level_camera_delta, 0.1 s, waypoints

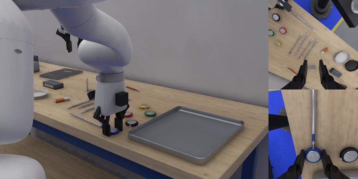R -69 364 833, 0 100 0, 68 0 73, 44. L -223 143 1072, 0 100 0, -100 0 7, 30. Camera 388, 0 28 96, 100 0 0

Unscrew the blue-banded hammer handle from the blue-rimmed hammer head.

R500489500500499500490 L502501498491500492500
